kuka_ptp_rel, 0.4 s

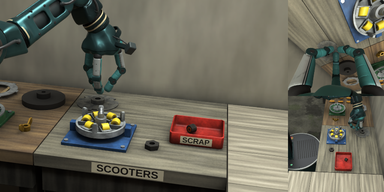R joints 41 42 71 -21 -78 -150, 481 -407 67, 0 -1 -100, -28 96 -1, 9, tips 0 -15 151, 12 7 150, -9 5 149. Torso joints 643. Base. Camera -639 -407 489, 93 -9 -37, -8 -100 5

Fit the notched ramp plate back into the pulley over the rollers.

PTP_REL {A1 0.16, A2 -0.31, A3 1.05, A4 0.36, A5 -0.61, A6 -0.03}
GRIP(24.9)
SET_thumb({thumb_x 0.0, thumb_y -6.8, thumb_z 1.0})
SET_index({index_x 8.8, index_y 4.4, index_z 2.3})
SET_middle({middle_x -9.2, middle_y 4.4, middle_z 2.4})
